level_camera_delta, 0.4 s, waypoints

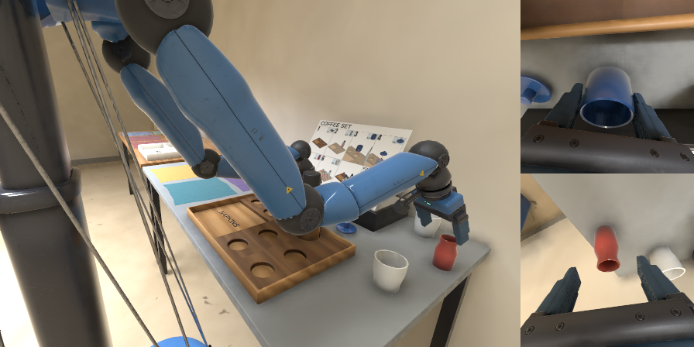R 473 313 558, 47 87 16, -31 0 95, 82. L 213 386 860, 32 94 11, -31 0 95, 69. Base. Camera 1233, 1 30 96, 100 -2 0

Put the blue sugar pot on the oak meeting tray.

R500500500500500500500 L475460497500500501494 B500500500
